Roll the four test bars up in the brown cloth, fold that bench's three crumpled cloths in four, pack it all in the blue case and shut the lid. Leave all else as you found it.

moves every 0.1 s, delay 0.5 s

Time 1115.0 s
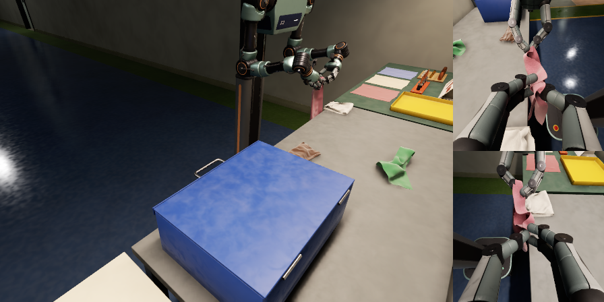C533 R616615590556564553574490434000t500494646i512506648m488505648e527596611 L633615609449555435426510567000t500515642i512506644m488505643e606596700

R516518481m500484492 L519518484
R518516481498501499500t500518491i500485493 L520516483499499498500
R520514480 L521514481499499498500
R522513480499501499500t500517492m500485493 L522514480
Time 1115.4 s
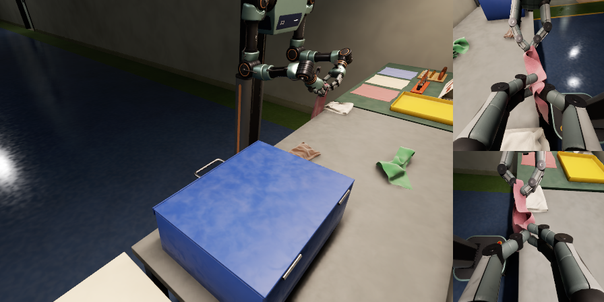C533 R623625582558563551574486434000t500494646i512506648m488505648e531597604 L641625602450555433426515566000t500515642i512506644m488505643e612597694

R522513480498500499500t500518491m500485492 L522513481499500498500
R521512480498500499500t500516492i500486493m500486493 L522512481
R520511481498500498500 L522511482499500498500
R519510482t500519490i500483492m500483492 L521510482499499498500
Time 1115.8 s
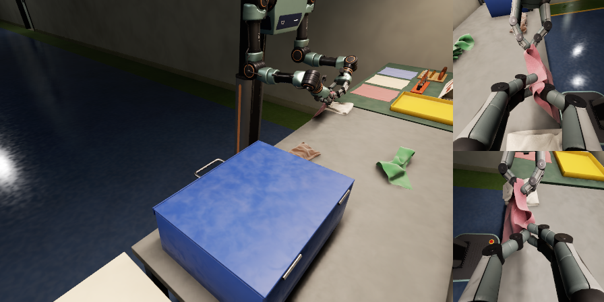C533 R631632574559563550574482435000t500494646i512506648m488505648e538596597 L649633594452555431427518566000t500515642i512506644m488505643e619596687

R518509483498501498500t500518491i500485493m500484493 L519508484499499498500
R517507484498501498500 L517507485498500498500
R517506485498500498500t500516492i500486493m500486493 L517506485498500497500
R516505485497500498500 L516506486499500497500
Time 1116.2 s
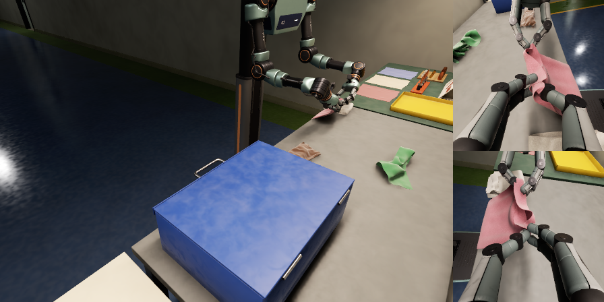C533 R641638565560563549573480435000t500494646i512506648m488505648e547594589 L659638586453555431427520566000t500515642i512506644m488505643e629594678

R516506485497500498500 L516506485498500497500
R515506486498500498500 L515506486
R510503491 L510503491499499498500
hold
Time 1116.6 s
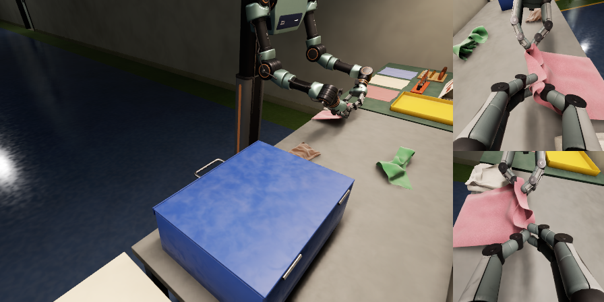C533 R648642558562562547573477435000t500494646i512506648m488505648e555590582 L667642579454554429428523565000t500515642i512506644m488505643e638589670

R499498501499501500500
L498498502500500500500
hold
hold
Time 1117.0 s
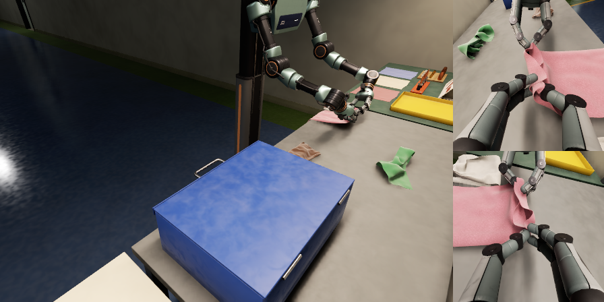C533 R655645551564562546572473436000t500494646i512506648m488505648e562586576 L674645572456554428428527564000t500515642i512506644m488505643e645584663

hold
hold
hold
hold
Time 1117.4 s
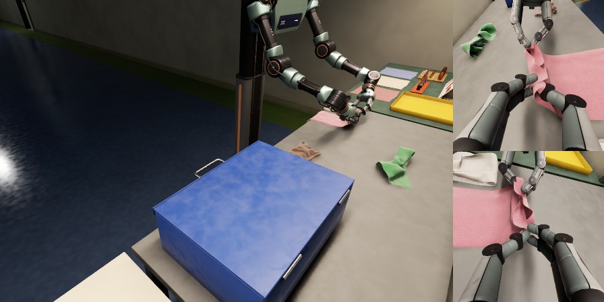C533 R656645551564562545572473436000t500494646i512506648m488505648e561586576 L674645572456554428428528564000t500515642i512506644m488505643e645584664

hold
R499499501
hold
hold
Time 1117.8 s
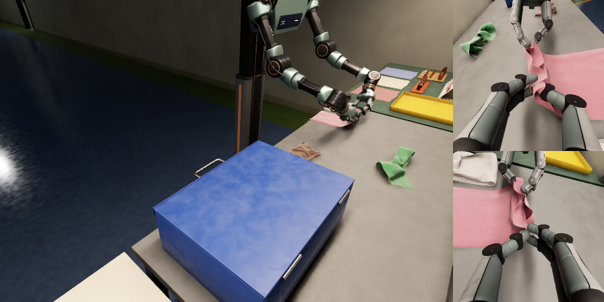C533 R656645551564562545572473436000t500494646i512506648m488505648e562586576 L675645572456554428428527564000t500515642i512506644m488505643e645584664

hold
hold
hold
hold
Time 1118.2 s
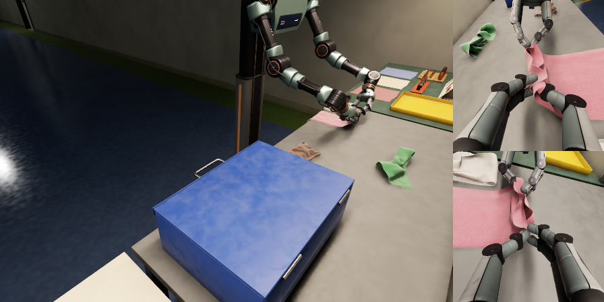C533 R656645551564562545572473436000t500493646i512506648m488505648e561586576 L675645572456554428428527564000t500515642i512506644m488505643e645584664

hold
R501499498 L502498500
R504499496 L505498498
R505499494 L507498497
R505499495 L507499497
R504498494 L507499498
R504498495 L506498498
L504498500
hold
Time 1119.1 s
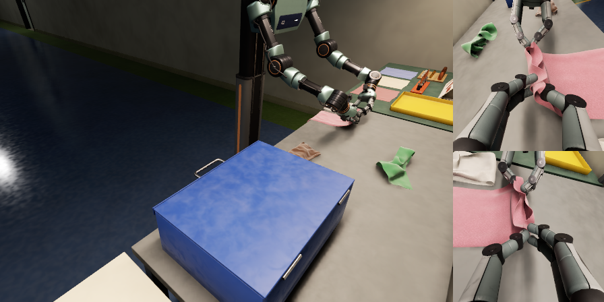C533 R657645550564562545572473436000t500493646i512506648m488505648e563584575 L676645571456554428428527564000t500515642i512506644m488505643e647582662

hold
Rt500518490i500485492m500484492
Rt500521489i500482491m500482491
Rt500524486i500480489m500480489
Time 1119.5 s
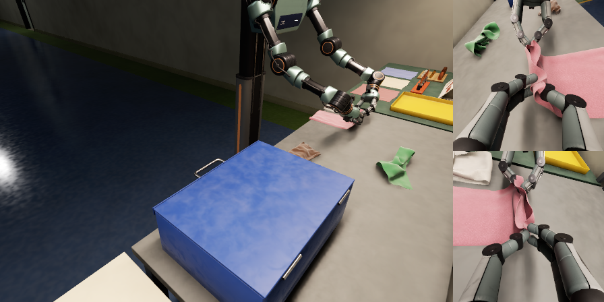C533 R659645548564562545572473436000t500493646i512506648m488505648e566582572 L679645570456554428428527564000t500515642i512506644m488505643e650579659

Rt500525485i500479489m500479488
Rt500527483i500477487m500477487
Rt500530480i500474485m500474485 L499498501m500517489
Rt500531479m500474484
hold
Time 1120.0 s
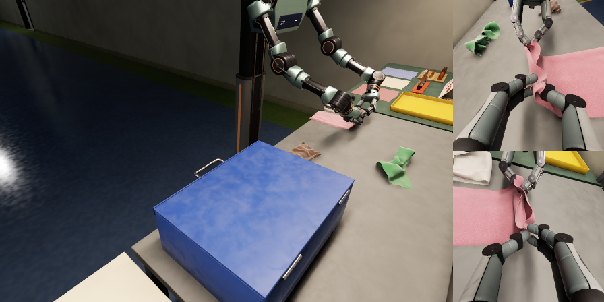C533 R659645548564562545572473436000t500494646i512506648m488505648e566582572 L679645570456554428428527564000t500515642i512506644m488505644e650579659

Rt500529481i500475486m500475486
hold
Rt500531480i500474485m500474485
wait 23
Rt500530480
hold
hold
hold
hold
hold
hold
hold
R493493505499500499500 L494493507499500499500
R486487510 L488487512
R482484514499500498500 L483484516499500498500
R482483514498500498500 L483483516498500498500
R482485514498500498500 L483485516498500498500
R483487513498500498500 L484486515498500498500
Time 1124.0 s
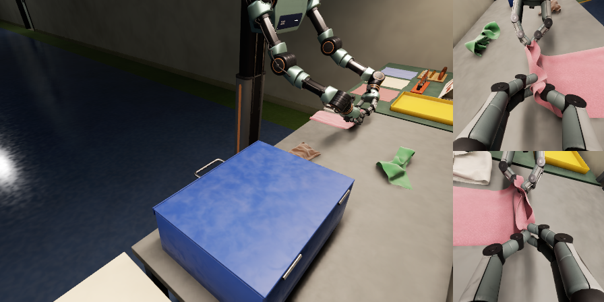C533 R659644548564562545572472436000t500495645i512506647m488504648e565583573 L679645570457554428428528564000t500515642i512506644m488505644e649580661

R484489513498500498500 L484487515498501498500
R483490513498500497500 L483488516498501498500
R483490514498500497500 L483489517497500497500
R483492514497500497500 L484491517497500497500
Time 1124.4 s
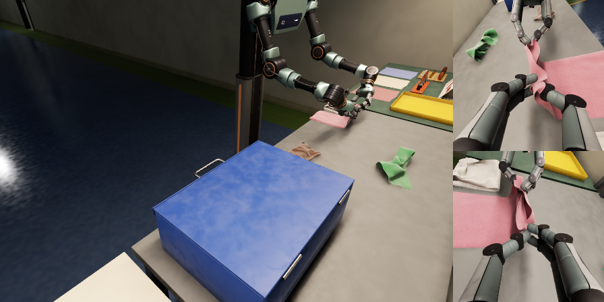C533 R652638554566561543571469437000t500495645i512506647m488504648e555590582 L672638576458553426429531563000t500515642i512506644m488505644e638589671

R484497514497499497500 L484496516497500497500
R485502512497499496500 L486501515497500497500
R486505511497500496500 L486505514496501496500
R486507511496500496500 L486507513496501496500
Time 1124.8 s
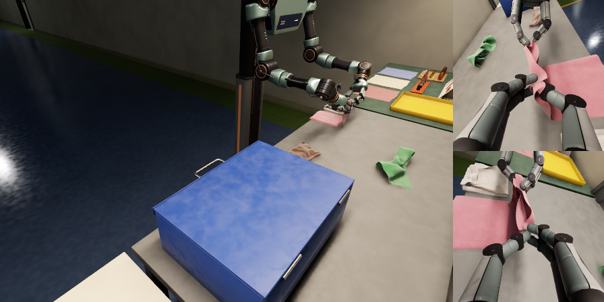C533 R645634559568560542569465437000t500495645i512506647m488504647e546594588 L665634582460553425430536562000t500515642i512506644m488505644e629594679

R486508511496500496500 L486508513497500496500t500478489
R487509511496500496500 L487509513497500496500
R488510510496500496500 L489510512497500496500
R490510508497500496500 L490511511497500496500
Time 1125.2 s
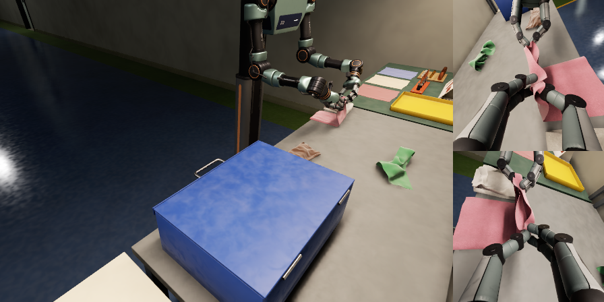C533 R639634565571558540568458440000t500495645i512506647m488504647e539596595 L659634588462551423432542560000t500515642i512506644m488505644e622596686

R490511508497500497500 L491511510497500497500
R491510507497500497500 L491511509497500497500m500518489
R490510508497500497500 L491512510497500496500
R491510507497501497500 L491510510497500497500
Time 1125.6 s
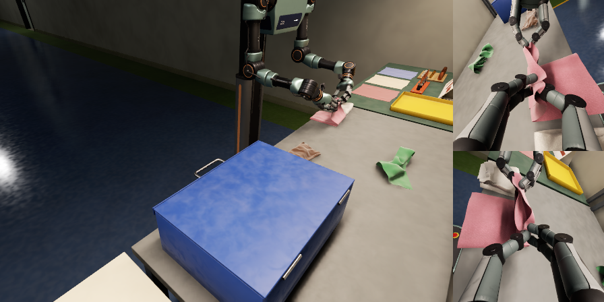C533 R635638569574556537566451442000t500495645i512506647m488504647e532597601 L654638592465549420435548558000t500515642i512506644m488505644e615597692

R493507505 L494507507498500498500t500478489
R497502502499500499500
hold
L500500501t500477488
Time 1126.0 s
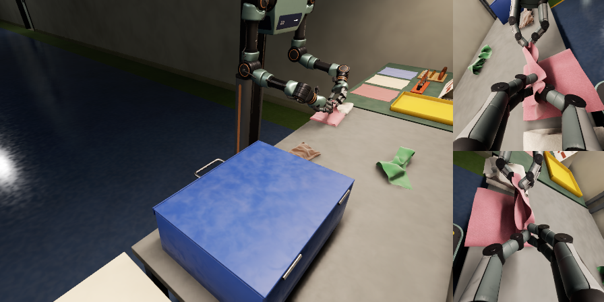C533 R632642572576554535564447444000t500495645i512506647m488504647e529597604 L650642595467548418437553556000t500515642i512506644m488505644e612597695

hold
hold
hold
hold
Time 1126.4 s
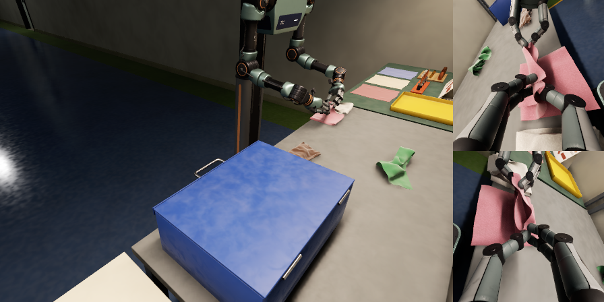C533 R630644574578553534562444445000t500495645i512506647m488504647e526597606 L648644597468546417438556555000t500515642i512506644m488504644e610597697

hold
hold
hold
hold
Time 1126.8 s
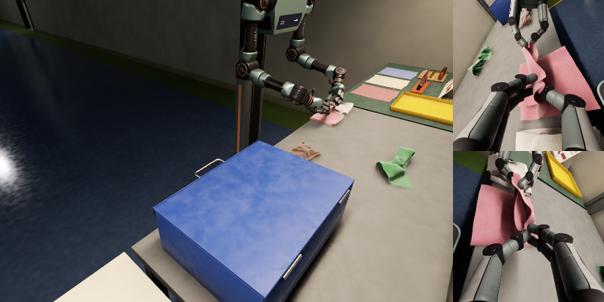C533 R630644574578553534562444445000t500495645i512506647m488504647e526597606 L648644597468546417438556555000t500515642i512506644m488504644e609597697

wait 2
R497502501499500499500 L497502503500500499500
R495505503 L495506506499500499500
R493507505498501499500 L494507507499500499500
R493507505498501498500 L494507507499500498500
R493507505 L494507507499500498500
R494507504499500499500 L493508507499500498500
R494507504498500498500 L494508506499500498500
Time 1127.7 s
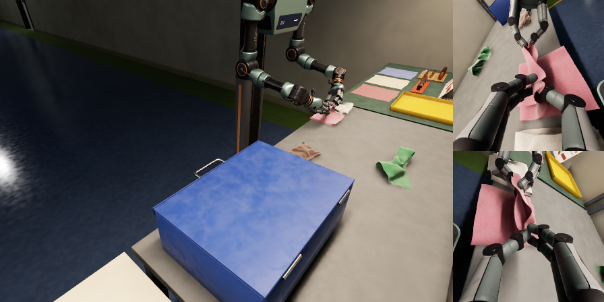C533 R629645574578553533562444445000t500495645i512506647m488504647e525597607 L647645598468546417439557555000t500515642i512506644m488504644e608597698

R494507504 L494507506499500499500
R493507504498500499500 L493507507499500499500
R494506504 L494507507499500498500
R495504503499500499500 L496505505
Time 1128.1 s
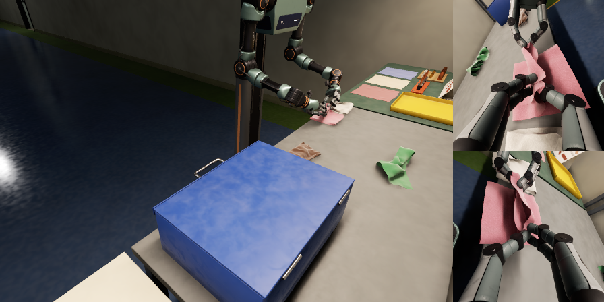C533 R626649576579552532561441446000t500495645i512506647m488504647e523596609 L644649601469545416440559554000t500515642i512506644m488504644e606596700

hold
hold
L500500501500500500500
hold
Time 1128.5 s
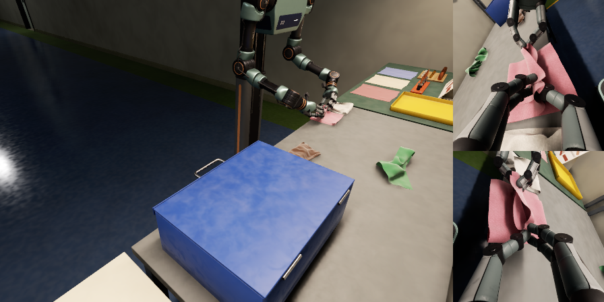C533 R624652578580551531560439448000t500495645i512506647m488504647e522596610 L642652602470545416441561553000t500515642i512506644m488504644e604596701

Rt500529480 Lt500478489
R499499500t500520487i500483490m500484490 L500499502t500484493i500506494m500508494
Rt500500497i500501497m500502497 Lt500497500i500487501m500490500
R498498501t500485500i500514499m500515499 L499499502t500507503i500478502m500478502
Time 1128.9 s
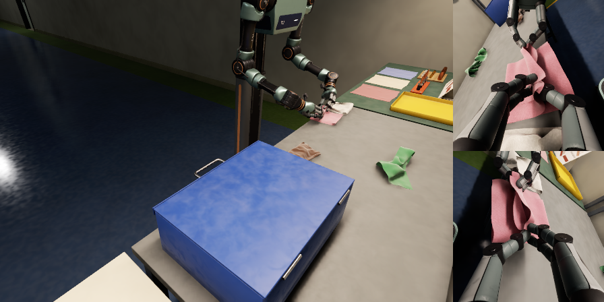C533 R624652578580551531559439448000t500495645i512506647m488504647e521596610 L641652603470544415441561553000t500515642i512506644m488504644e604596701

Rt500482501i500516500m500517500 L499498503t500510503i500474503m500476502
Rt500483502i500515501m500516501 Lt500510503i500479502m500481502
R499499502t500493500i500507500m500508500 Lt500504501i500490501m500491501
Rt500499500i500502500m500502500 L498499501i500498500m500498500
R499498502
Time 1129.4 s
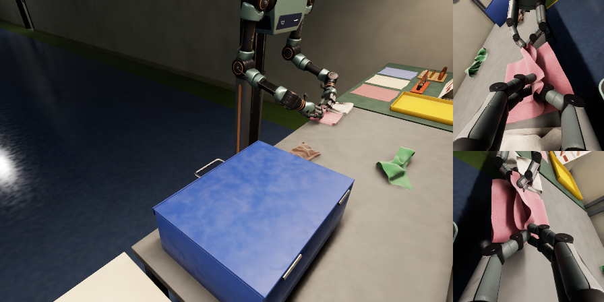C533 R624652578580551531559439448000t500494644i512507646m488506646e521596610 L641652603470544415441561553000t500513642i512500644m488499644e604596702

R498498501i500499500 L498498501
R498498501
R498498501 L499498501
L499498501
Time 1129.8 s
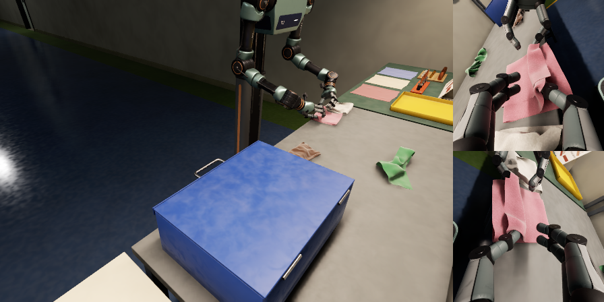C533 R623652579580551531559439448028t500477645i512522646m488522646e520596611 L641652604470545415441561553027t500522646i512478646m488479647e603596702

R499499501
L499499501
hold
hold
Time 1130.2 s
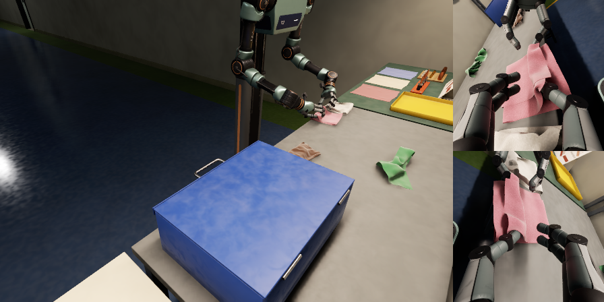C533 R623651579580551531559439448026t500478646i512521646m488521646e520596611 L641651604470545415441561553027t500523646i512479646m488479646e603596702

R494496499 L500497506
R489494497 L500494511
R487493496 L499492514
R487492496 L499492513
R487492496 L500492513
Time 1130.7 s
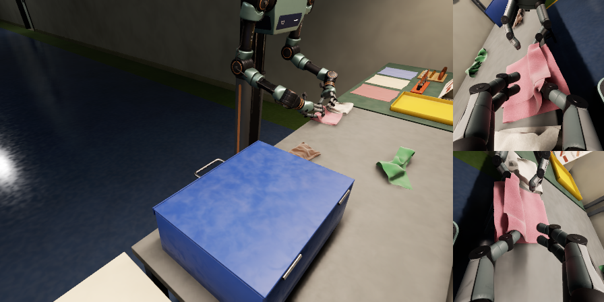C533 R623651579580551531559439448026t500478646i512521646m488521646e520596611 L641651604470545415441561553026t500523646i512479646m488479646e603596703

R487493496 L500492513
R487493495 L500492513
R488493495 L499492512
R487493496 L499492513
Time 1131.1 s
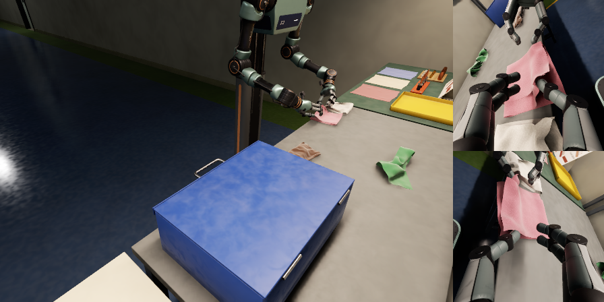C533 R618648577580551531559439448026t500478646i512521646m488521646e515595610 L641648609471545415441561553026t500522646i512479646m488479646e602595708

R488493497 L500493512
R492495498 L500495508
R497498499
hold
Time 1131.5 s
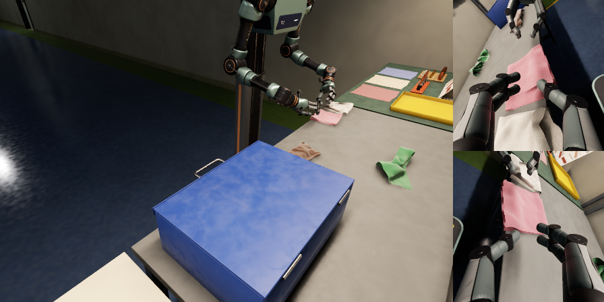C533 R613646575580551531559439448026t500478646i512521646m488521646e509593607 L641645614471545416441561553026t500522646i512479646m488479646e602593714

hold
hold
hold
hold
